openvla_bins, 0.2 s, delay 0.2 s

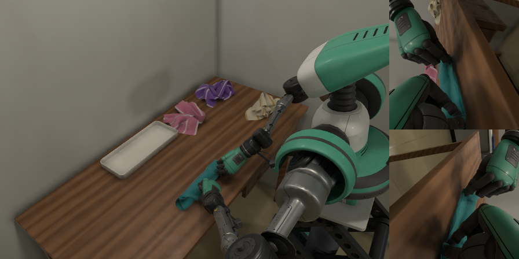R 106 173 1228, -49 38 78, -58 52 -62, 0, tips 15 40 125, 16 54 126, 6 45 63, -10 43 56, -22 42 51. L 26 251 1134, -51 38 77, -44 66 -61, 0, tips 15 -40 125, 16 -53 126, 6 -45 63, -10 -43 56, -22 -42 51. Base. Camera 1708, -4 -78 -62

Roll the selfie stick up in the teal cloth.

130 127 129 128 128 128 0 127 121 130 126 135 131 128 128 130 128 127 130 128 128 129 128 129 127 128 128 128 2 127 135 131 127 121 131 128 128 129 128 128 129 128 128 129 128 128 128
